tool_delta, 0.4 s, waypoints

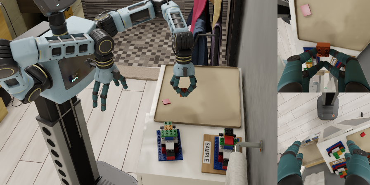R -166 778 919, 0 100 0, 55 0 83, 112, tips 19 -66 131, 19 66 131, -19 66 131, -19 -66 131. L 111 913 1067, -1 97 -24, 100 1 1, 24, tips 18 19 130, 19 -22 130, -19 -4 128, -19 5 128. Base. Camera 1062, -5 64 76, 100 8 0

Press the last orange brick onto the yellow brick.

R500499500500500500500 L388439533502499504485t500470484i500546469m500535469r500465470 B500500500
